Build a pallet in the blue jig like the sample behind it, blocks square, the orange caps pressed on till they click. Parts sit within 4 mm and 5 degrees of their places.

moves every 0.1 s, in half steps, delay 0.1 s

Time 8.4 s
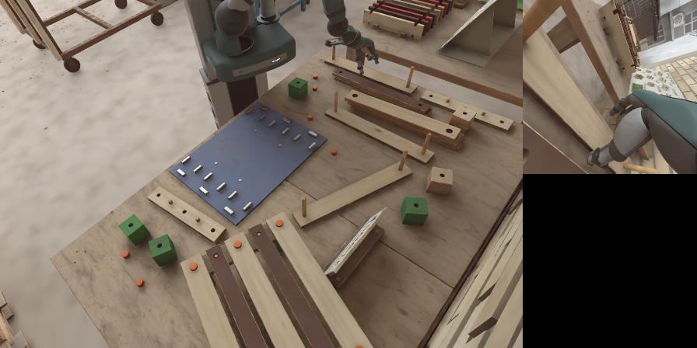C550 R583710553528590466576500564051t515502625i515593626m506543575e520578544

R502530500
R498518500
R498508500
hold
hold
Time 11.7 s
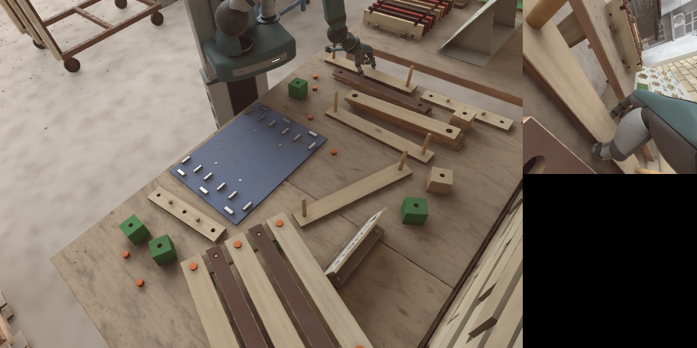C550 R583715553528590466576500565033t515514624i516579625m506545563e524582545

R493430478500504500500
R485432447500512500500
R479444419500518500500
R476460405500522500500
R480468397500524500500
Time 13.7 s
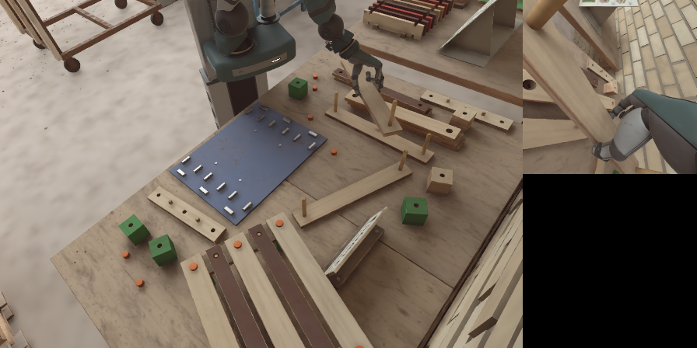C550 R565681478503590456600500507033t515514624i516579625m506545563e491558518

hold
hold
B498500499
B491500496
B480500492
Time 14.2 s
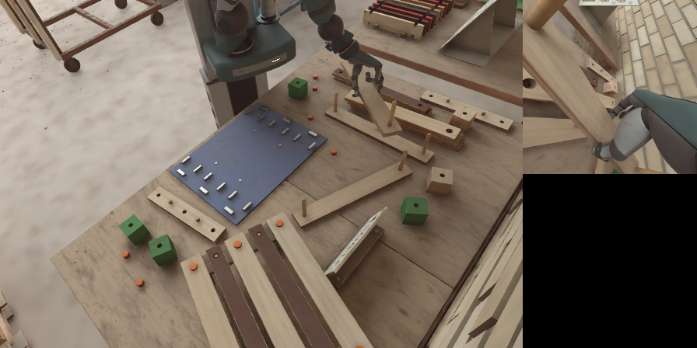C550 R565681478503590456600500506033t515514624i516579625m506545563e491558518

B469500492
R497496503 B459500492
B451500489
B444500484
B438500481
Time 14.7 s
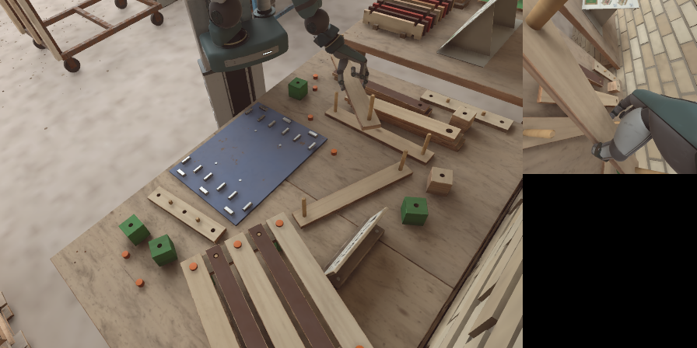C550 R553681489500590456600500500033t515514624i516579625m506545563e483558531

B433500477
B430500475
B429500473
R498498498500500500500 B430500471
B432500471
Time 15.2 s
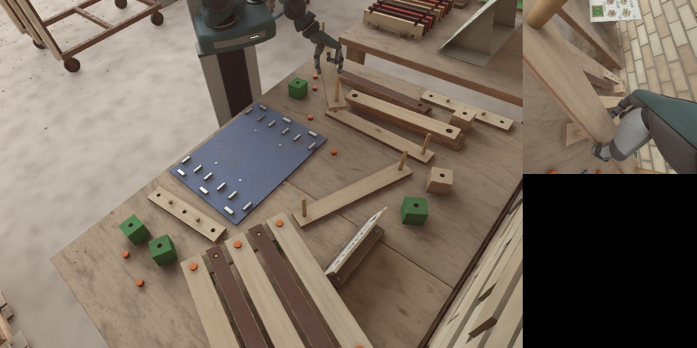C550 R536681514496590456600500490033t515514624i516579625m506545563e470558561

B436500472
B441500473
B448500475
R500500500 B457500479
B466500484
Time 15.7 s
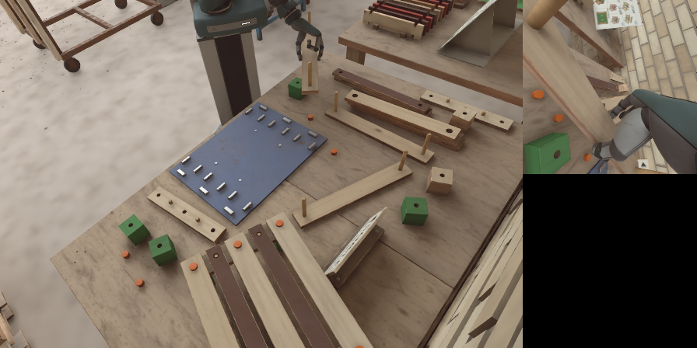C550 R522680536492590456598500482033t515514624i516579625m506545563e461558590

B476499488
B486499493
hold
R500500498
hold
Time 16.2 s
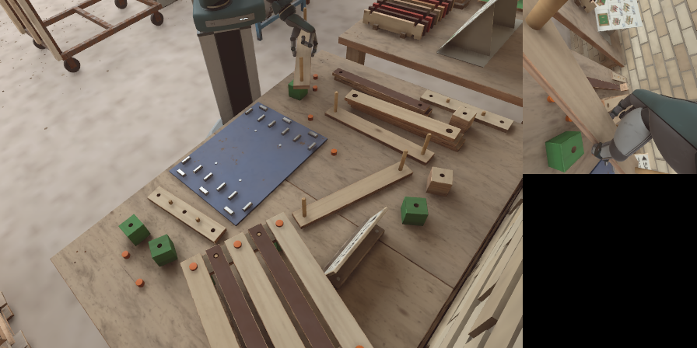C550 R518681542491590457598500479033t515514624i516579625m506545563e458558600

hold
hold
hold
hold
R495500495500502500500 B500500500
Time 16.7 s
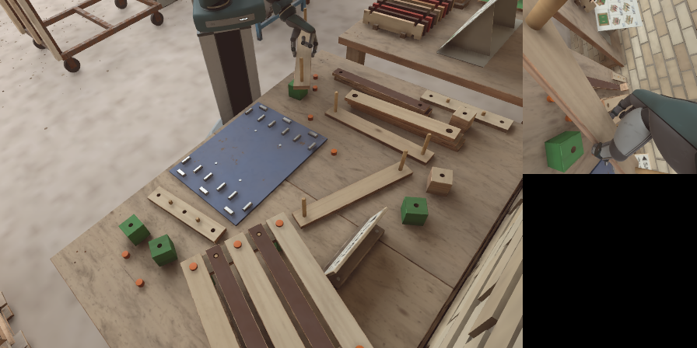C550 R518681541491590457598500479033t515514624i516579625m506545563e458558600

R490502488500504500500
R483506474500508500500
R474508459500512500500
R464510443500516500500
R454514430500518500500
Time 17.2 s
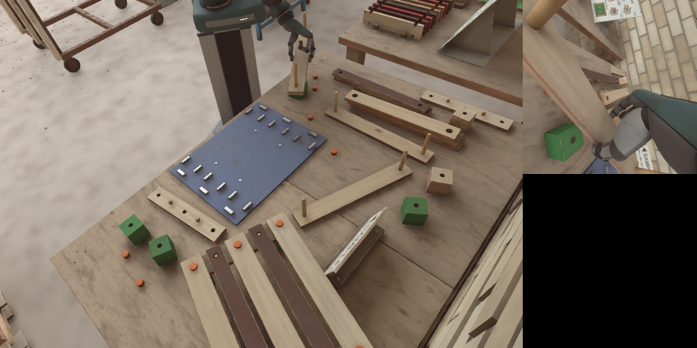C550 R514682535488590458596500472033t515514624i516579625m506545563e458559597

R447518418500520500500
R442520411500522500500
R439520408500524500500
R437520408500522500500
R437520406498522500500
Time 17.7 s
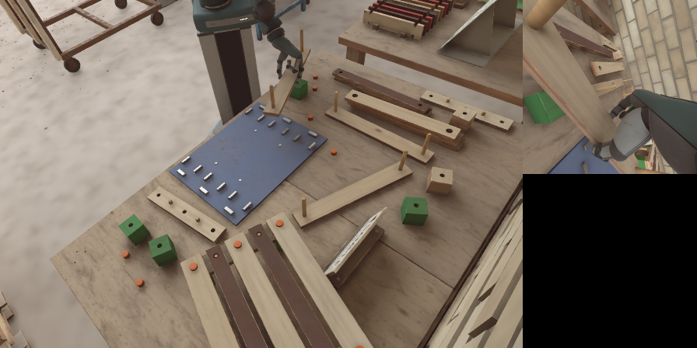C550 R501688514480590462589500455033t515514624i516579625m506545563e457564586

R437520406498520500500
R437522406500520500500
R437520408500518500500
R437520408500518500500
R437520408498518500500
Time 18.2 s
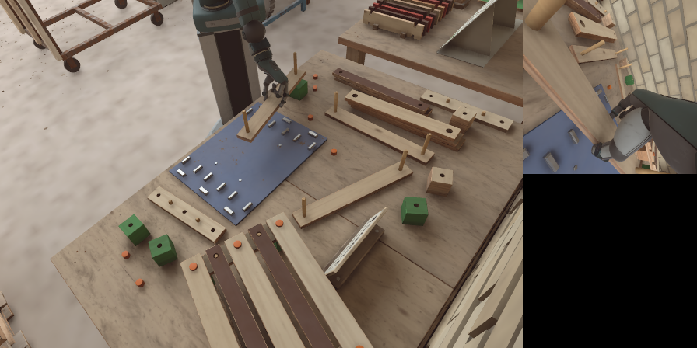C550 R486693490474590466580500440033t515514624i516579625m506545563e454572572

R439520408498516500500
R439520408498516500500
R440522411500514500500
R443526416500514500500
R451530427498512500500
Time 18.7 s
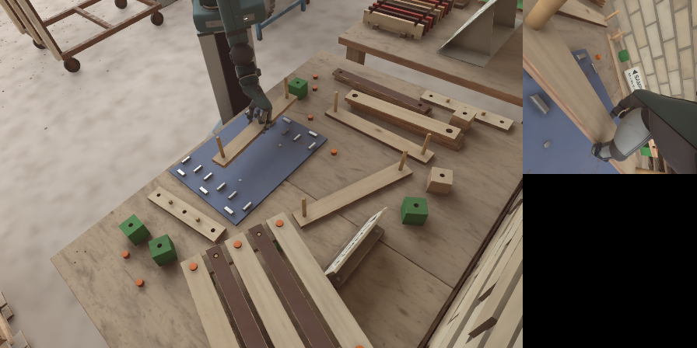C550 R471700466469590470570500429033t515514624i516579625m506545563e449584559

R460532442498508500500
R472532459498506500500
R482528471
R491522486
R497514495500500500500
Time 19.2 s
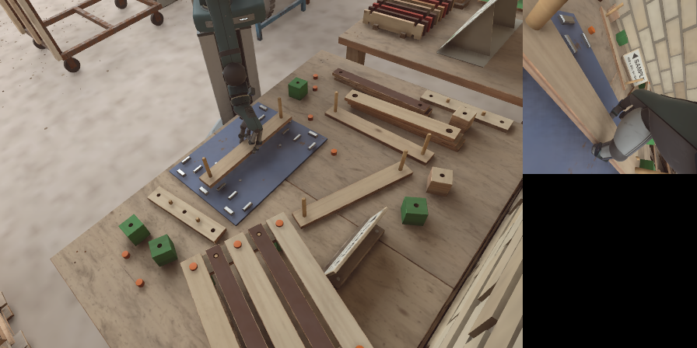C550 R463708454468590472565500424033t515514624i516579625m506545563e446596550

R500508500
hold
R500498502
hold
R500500502t500522496
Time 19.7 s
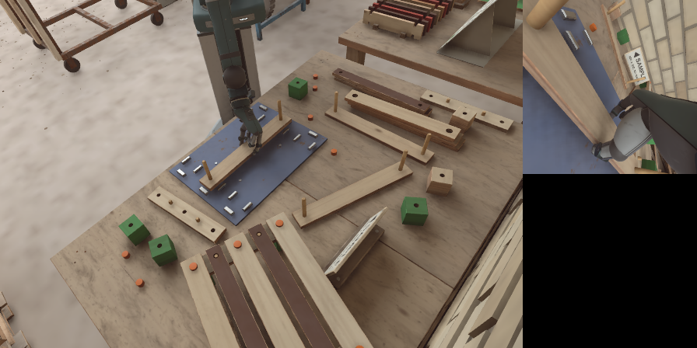C550 R463710453468590472565500424033t515514624i516579625m506545563e446598549

R498506502
R495512505500500502500
R497514505
R499516504
R500514500
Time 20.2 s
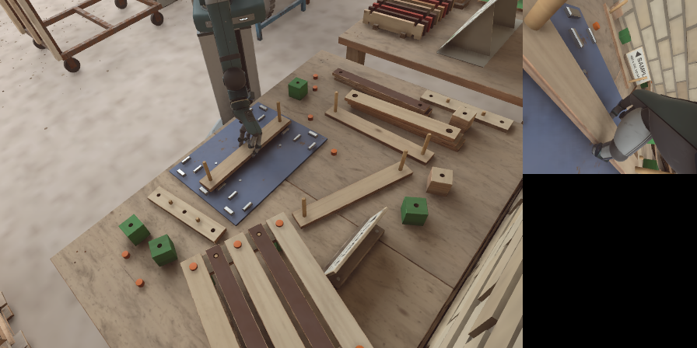C550 R462712454467590472566500425033t515514624i516579625m506545563e446599549

R500512500
R500506500
hold
hold
hold
R500494500
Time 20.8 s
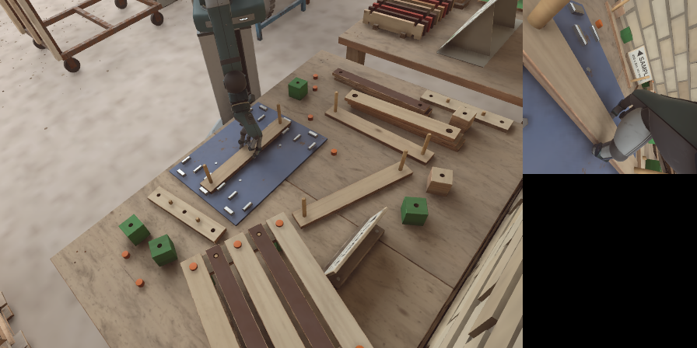C550 R462715454467590472566500424033t515514624i515579625m506545563e446601548

R502482500e500482500
R502470500e500470500
R502468500e500468500
R500482502500500500500
hold
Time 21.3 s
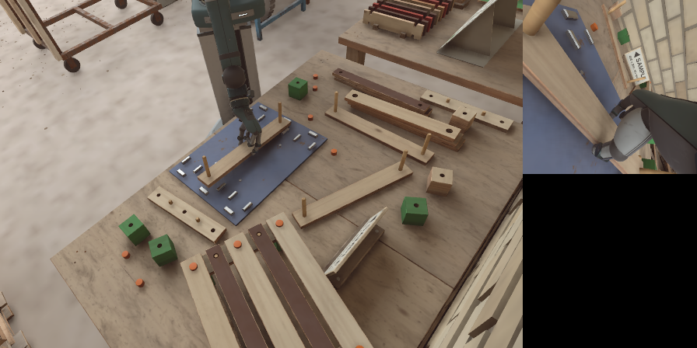C550 R462709454467590471566500424033t515514624i515579625m506545563e446597548

hold
hold
R500510500
R500522500
R500528500
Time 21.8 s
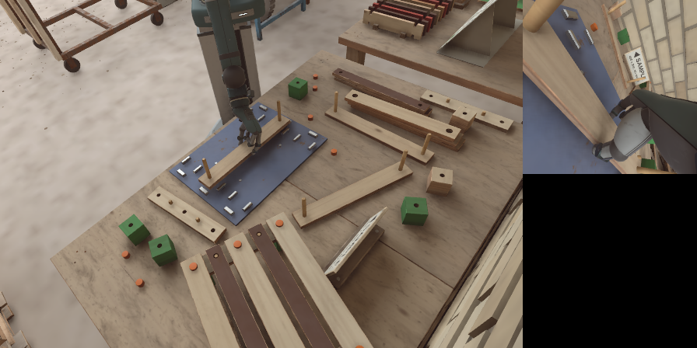C550 R462711454467590472566500424033t514514624i516579625m506545563e446597548

R500524500t501516498i501483498
R500516502t500506500i500494500
Rt500499500i500501500
Rt500497500i501503500
Rt500495500i501505500
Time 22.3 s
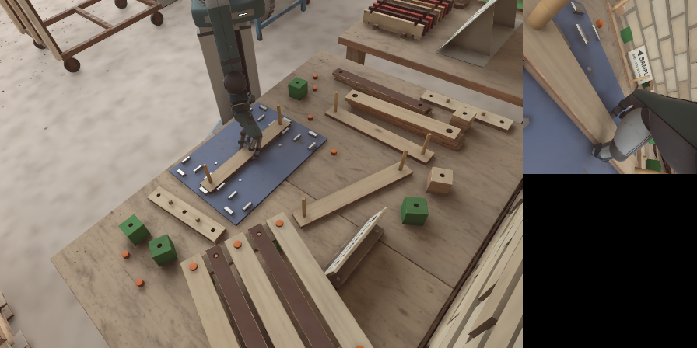C550 R462715454467590471565500424036t515512624i515581625m506545563e446600546

Rt500494500i500506500m500499505
Rt500496500i499504500m500500506
Rm500500506
R500496500m500500506
R500480500m500499505
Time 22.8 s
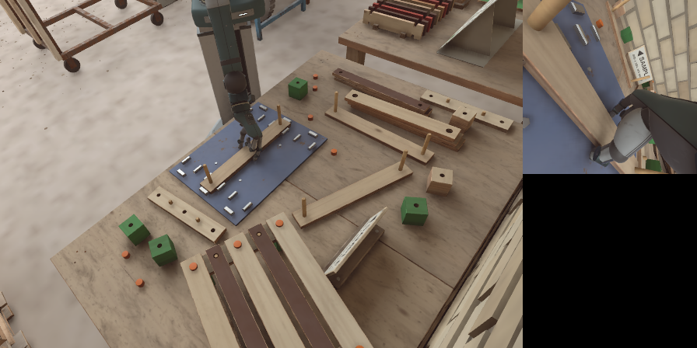C550 R462715454467590471566500424044t515507624i515587625m506545569e446600546

R500460500m500499504
R500432500
R502410500
R507396504500498500500t500501500
R516398510500496500500t500498500i500502500
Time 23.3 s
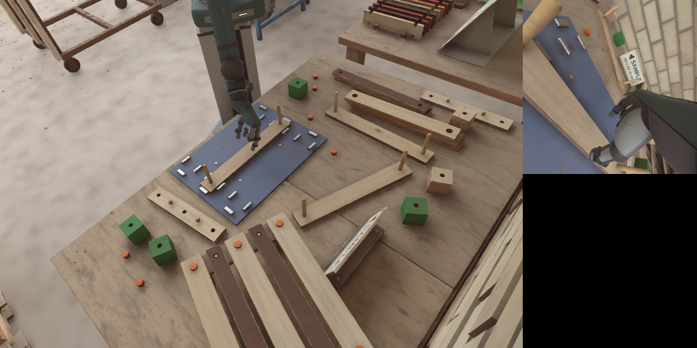C550 R462699454467590471566500425043t515507624i515587625m506543574e446591550

R542416524500492500500
R567442540500486500500
R586470548500482502500
R595486552500480502500
R596496554500480500500
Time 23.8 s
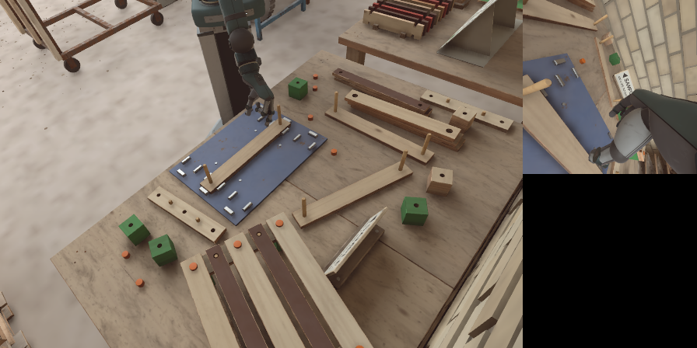C550 R477683463470589467574500432046t515505624i515588625m506543574e449577560

R598496555500480500500
R598496555500480500500
R598496555500480500500
R598498555500480502500
R598496555498478502500
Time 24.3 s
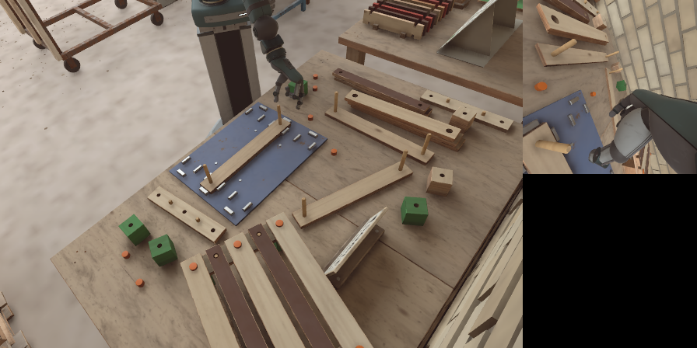C550 R502682477476589462584500446046t515505624i515588625m506543574e458574567

R598496555498478500500
R598496557500480500500
R596496554500480500500
R591496551500480500500
R571496540500484500500
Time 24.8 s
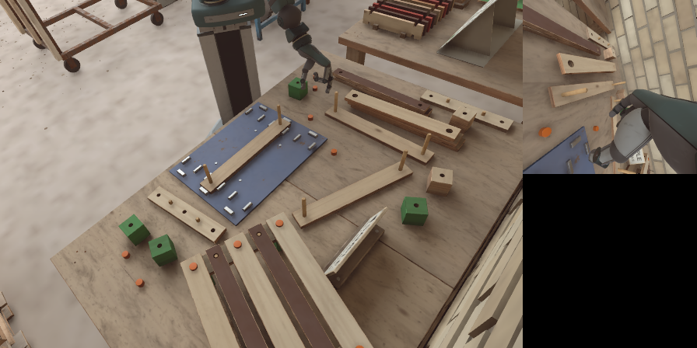C550 R526681491483588456593500463046t515505624i515589625m506543574e468573573

R549498529500490500500
R527498516
hold
hold
hold
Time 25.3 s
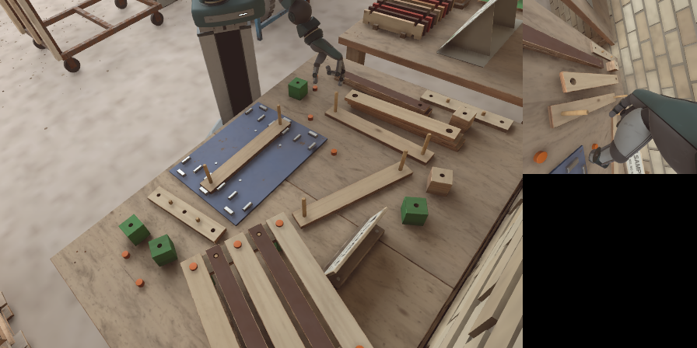C550 R535681496485588455595500469046t515505624i515589625m506543574e472574576

hold
B504500497
B511500492
B520500485
R501504496500500500500 B528499479
R498502498 B536499473
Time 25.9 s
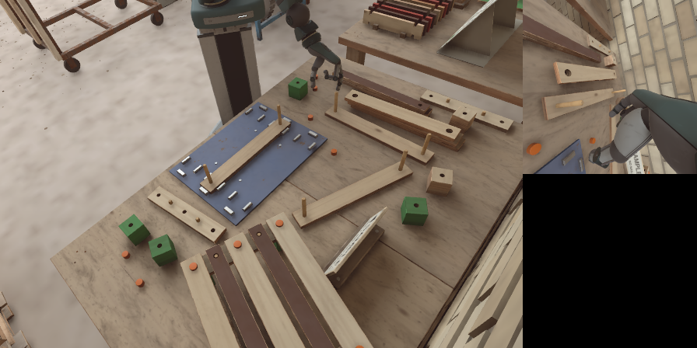C550 R531681488484588456594500466046t515505624i515589625m506543574e471574571

B544499469
R498500498 B551499465
B556498459
B561498455
B566497452
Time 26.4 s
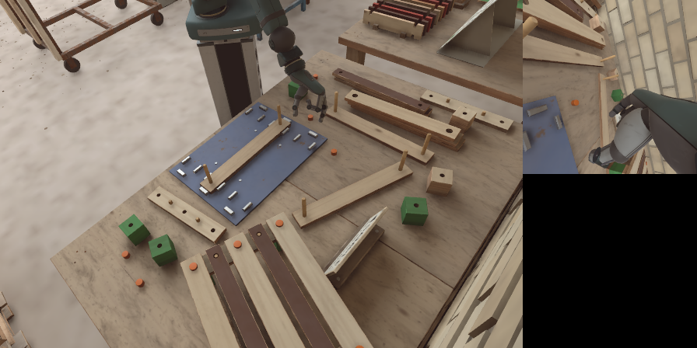C550 R512681451478588458589500454046t515505624i515589625m506543574e464574543

R498500500 B570497449
B572496447
B573496447
B574496447
B574496448
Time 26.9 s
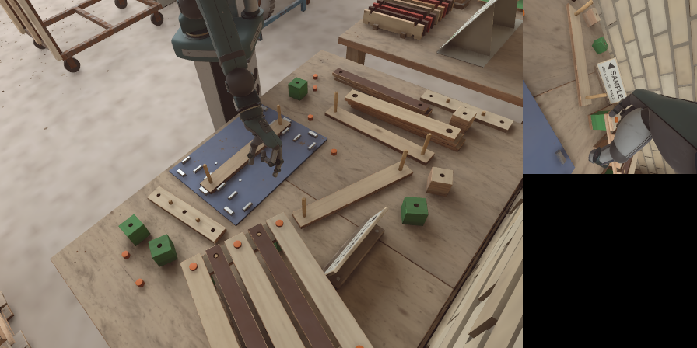C550 R475681402471588463579500438046t515505624i515589625m506543574e445574502

B573496448
B571497449
B567497453
B563497455
B558497457
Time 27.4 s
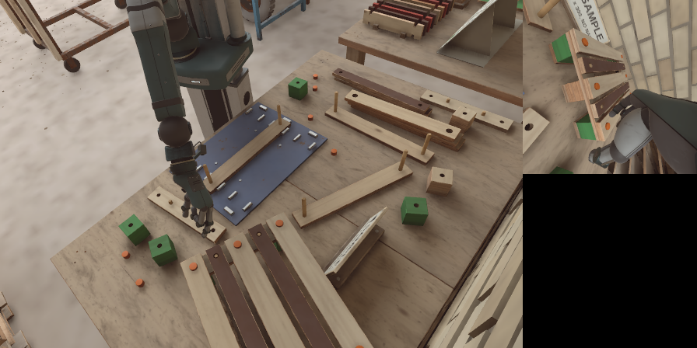C550 R431681361465588469566500425046t515505624i515589625m506543574e420574464

B553498462
B546498468
R502498502 B539498473
B531499478
R502498502 B523499485
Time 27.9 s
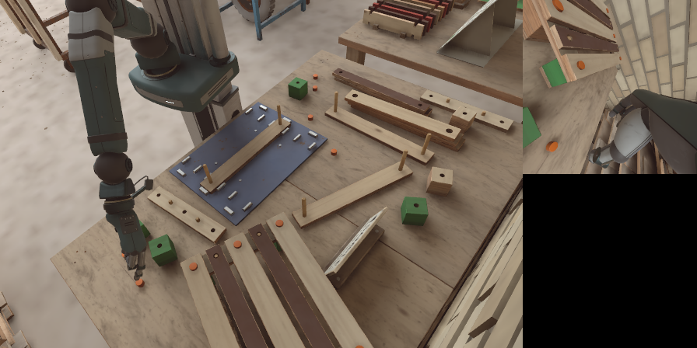C550 R397681338461588474556500417046t515505624i515589625m506543574e398574441

R504498501 B515499490
hold
B502499501
B503499509
B506499518
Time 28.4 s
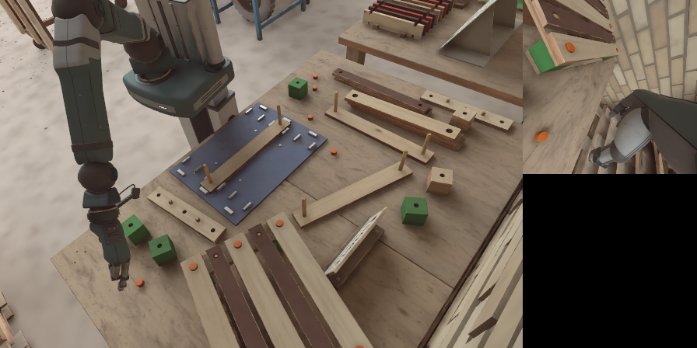C550 R392681334461588474555500416046t515505624i515589625m506543574e392574435

B509500529
B511500539
R504498501 B513500548
R502500500 B515500556
B517500563
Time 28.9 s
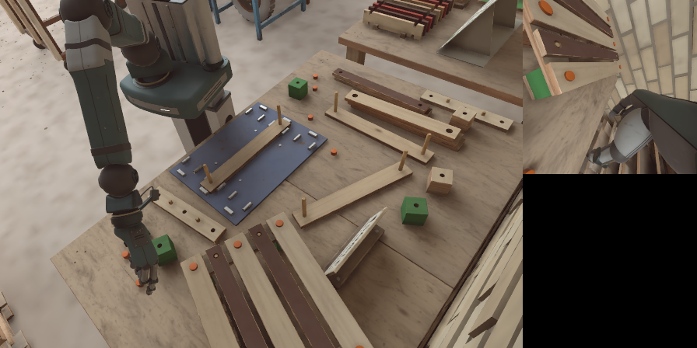C550 R411681329464588470565500424046t515505624i515589625m506543574e398574431

R500500500 B519501571
R502500500 B521501578
B522501582
B523502586
B524502590
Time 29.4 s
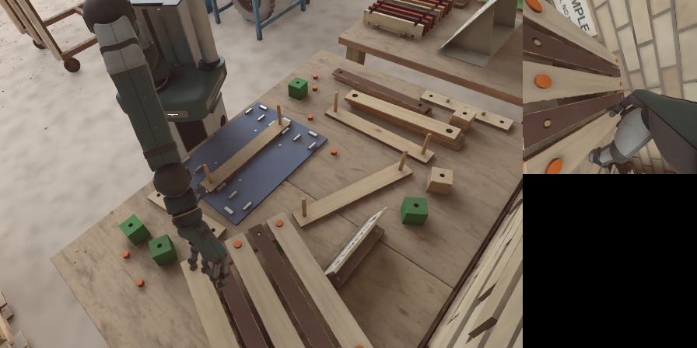C550 R451681329473588462582500442046t515505624i515589625m506543574e413574424

R502500500 B525502592
R502500500 B525502592
B525502592
B525502591
B524502588
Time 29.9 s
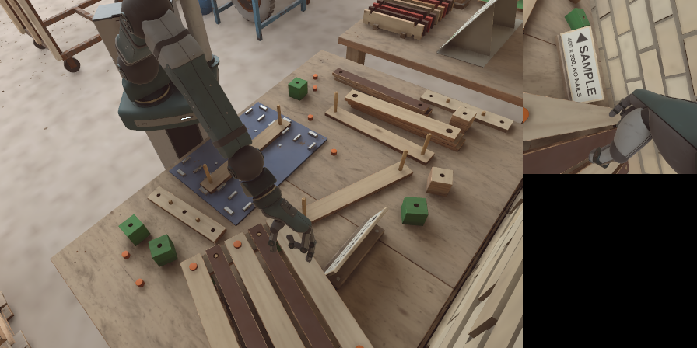C550 R500681343486588455595500470046t515505624i515589625m506543574e433574421

B523502584
B522502580
B520502574
R500500500 B519502568
B517502560
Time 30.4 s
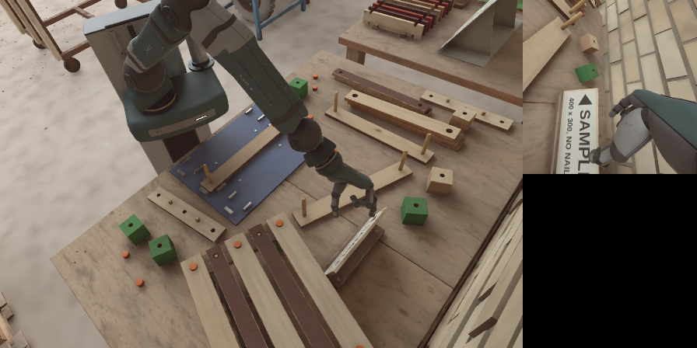C550 R538681367499588453600500498046t515505624i515589625m506543574e453574424

R498500500 B515501552
B512501542
R498498500 B510501534
B507501525
B505501516
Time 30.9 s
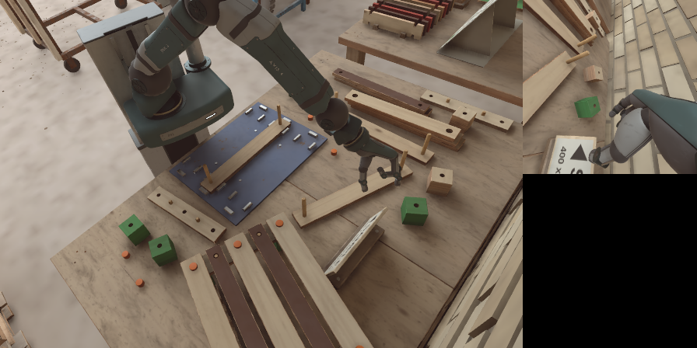C550 R556681386507588453599500514046t515505624i515589625m506543574e464574429

R498500498
hold
hold
hold
hold
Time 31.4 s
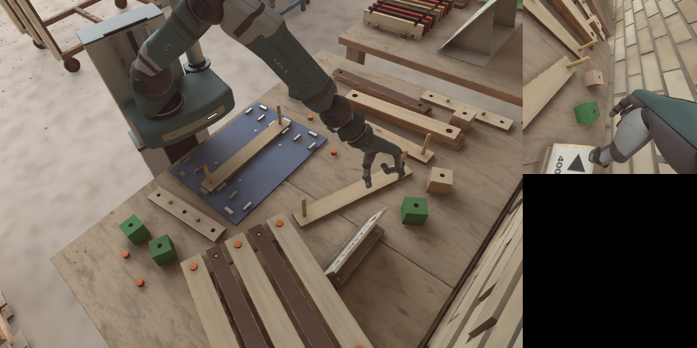C550 R558681388507588453599500516046t515505624i515589625m506543574e465574430

R504506519500496500500 B500500500
R507514541500492500500
R513522569500488500500
R518528586500486500500
R519532599500482500500
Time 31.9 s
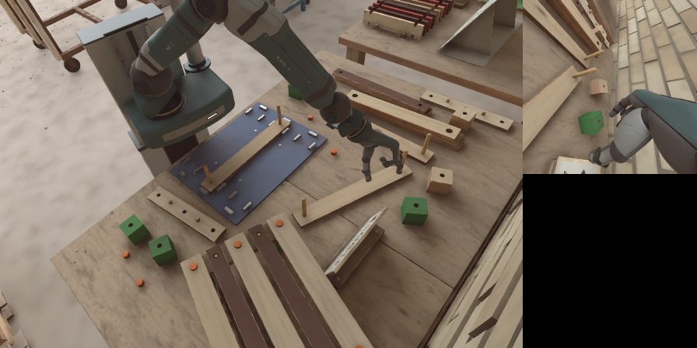C550 R560684398510588454598500522046t515505624i515589625m506543574e467574432

R520534601500482500500
R520534603500482500500
R520534603500482500500
R520534605500482500500
R522532605502482500500
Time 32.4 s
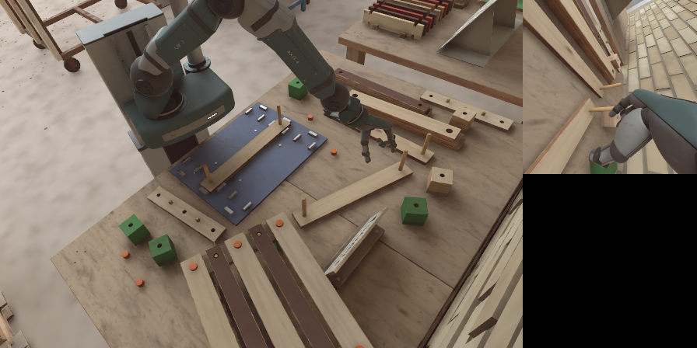C550 R564693423517588456593500538046t515505624i515589625m506543574e472577441

R520532603502482500500
R520532603500482498500
R520534605500482498500
R520532605500482500500
R519532600500482500500
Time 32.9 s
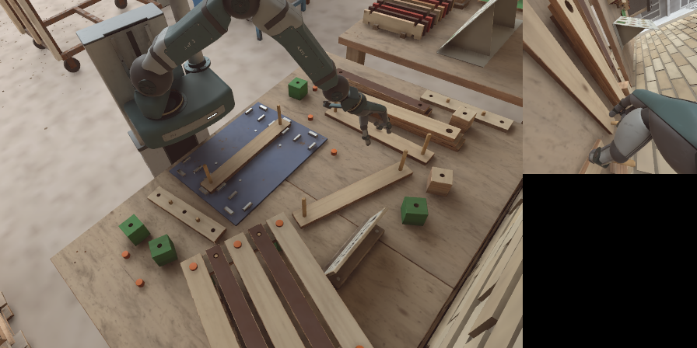C550 R569702449524588460586500552046t515505624i515589625m506543574e478584452

R518530594500484500500
R514524575502488500500
R509516553502492500500
R504508530
R502502511500498498500
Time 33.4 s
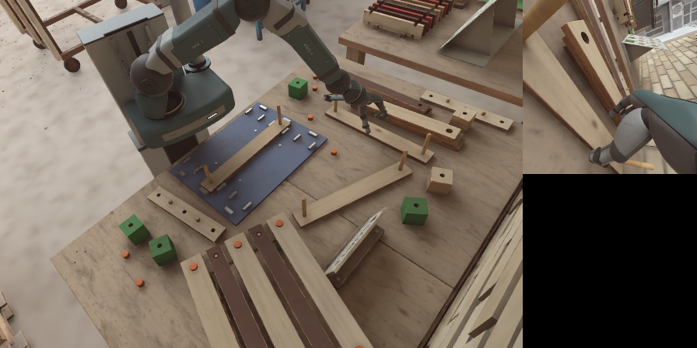C550 R573708468528588463579501561046t515505624i515589625m506543574e482590461

hold
hold
R500510500
R502524500
R502534500
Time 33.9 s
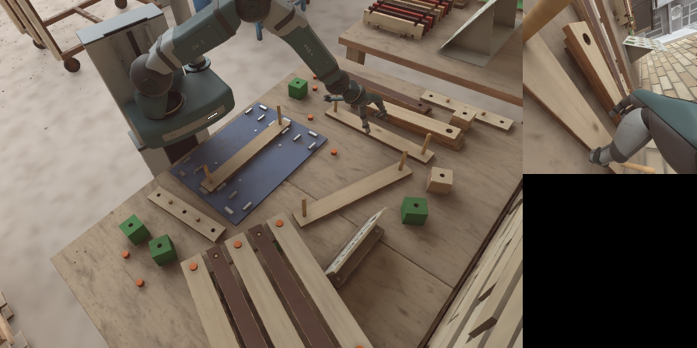C550 R573709469529588463579500561046t515505624i515589625m506543574e482591462

R500534500
R498526500
R500518500
R500510500
hold
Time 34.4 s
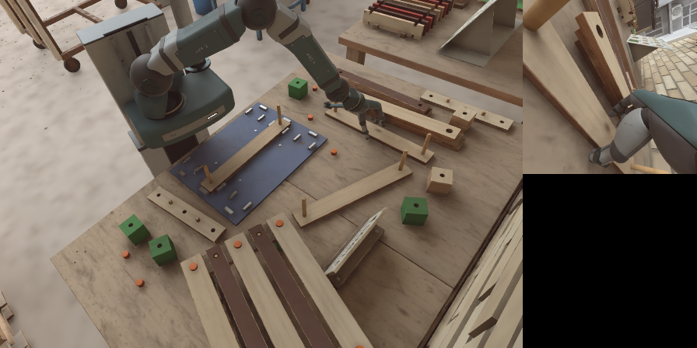C550 R573716469529588463579500561046t515505624i515589625m506543574e485597462

hold
Rt500506500i500494500
Rt500512500i500488500
Ri500488500
Rt500510500i500494500
Rt501502500
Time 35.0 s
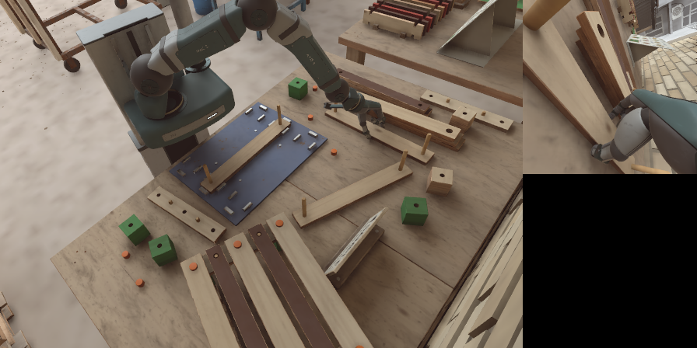C550 R573716469529588463579500561035t515512625i515580626m506543574e485597462

R500500500t501510499i501488499m500500498
Rt502518497i502480496m500500497
Rt501520497i502479496m500500497
Rt502522496i503477495m500500497
Rm500500497
Ri502478496m500500497
Rm500500497
hold
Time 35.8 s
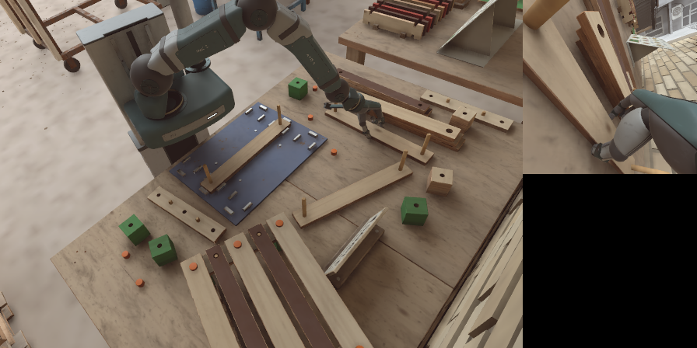C550 R573716469529588463579500561033t515513624i515579625m506544568e485597462

R500496500m500500497
R500484500
R498466498m500500497
R488442491
R478422481500502500500
R467410472500504500500t500522497m500501499
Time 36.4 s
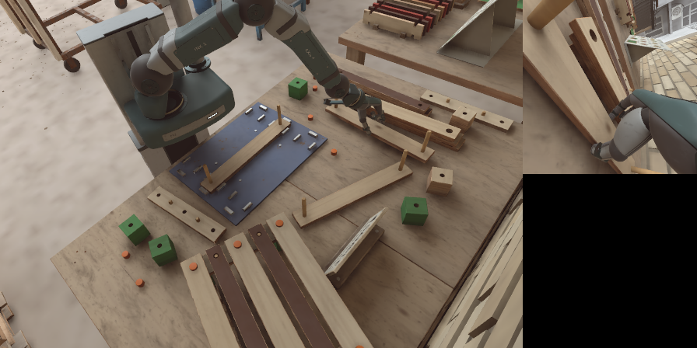C550 R572710468529588463579500561033t516513624i515579625m506544564e483592462

R460406467500506500500
R458406466500506500500
R460410467500506502500
R469428473
R478450479500504500500
